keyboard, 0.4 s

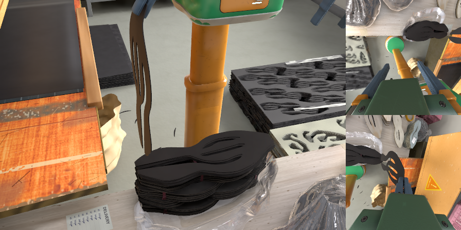R -52 212 545, -50 85 -15, -80 -52 -28, 2. L 355 303 710, -31 94 11, -89 -24 -38, 80. Camera 725, 0 63 78, 100 0 0

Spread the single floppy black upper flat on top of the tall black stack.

R> a4 f16 s3 i1 x2
